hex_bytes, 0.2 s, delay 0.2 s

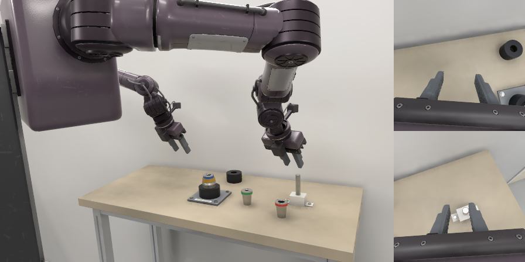R 271 301 948, 41 81 41, 71 0 -71, 33. L -80 304 1218, 36 86 36, 71 0 -70, 56. Base. Camera 434, -1 19 98, 100 7 0

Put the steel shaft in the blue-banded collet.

800800800800800800B2C8008008008008008007CD800800800
